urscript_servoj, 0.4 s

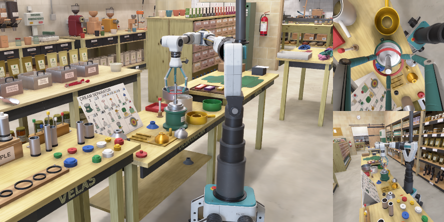R joints 103 70 -97 129 -86 90 140, 349 -237 240, -1 0 -100, -15 99 0, 83, tips 0 -47 199, 42 24 199, -41 24 200. Torso joints 339. Base. Camera 128 1944 773, 12 -95 -29, -99 -13 0
servoj([1.7947, 1.2233, -1.6940, 2.2532, -1.4966, 1.5758, 2.4458])
rq_move(134)
set_thumb([0.000, -0.047, 0.199])
set_index([0.042, 0.024, 0.199])
set_middle([-0.041, 0.024, 0.200])
set_torso([0.339])
set_base([0.000, 0.000, 0.0000])

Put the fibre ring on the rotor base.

servoj([1.6686, 1.2123, -1.7973, 2.2436, -1.6697, 1.4265, 2.4563])
rq_move(155)
set_thumb([0.000, -0.035, 0.198])
set_index([0.025, 0.014, 0.197])
set_middle([-0.024, 0.014, 0.197])
set_torso([0.341])
set_base([0.000, 0.000, 0.0002])
